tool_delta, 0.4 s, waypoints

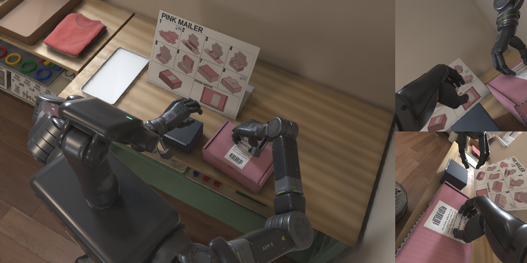R 178 1095 641, 0 100 1, -75 0 67, 42, tips 14 19 124, 21 75 125, 3 76 125, -12 76 122, -27 78 109. L 5 1030 720, 55 69 47, -53 72 -44, 26, tips 15 -26 124, 21 -67 125, 4 -67 125, -12 -68 122, -28 -70 109. Base. Camera 1924, 1 84 54, 100 -1 0

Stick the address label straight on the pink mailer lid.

R507498506501501500501t500500501i500500500m501500502r500500500 L478495499496503502499t500500500i500500501m500499500r500500500l500500500 B500500500
